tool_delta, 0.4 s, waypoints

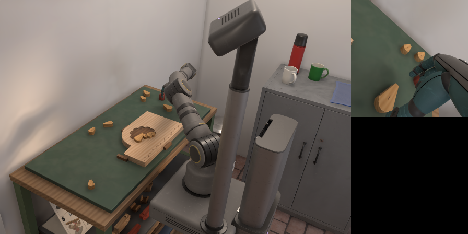R 21 864 1551, 0 100 0, -73 0 68, 48, tips 13 -2 104, 12 80 105, 5 37 63. Base. Camera 948, 4 53 85, 100 -7 0

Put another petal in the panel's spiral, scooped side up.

R500501534500500500499t500502500i500499500m500500500 B500500500
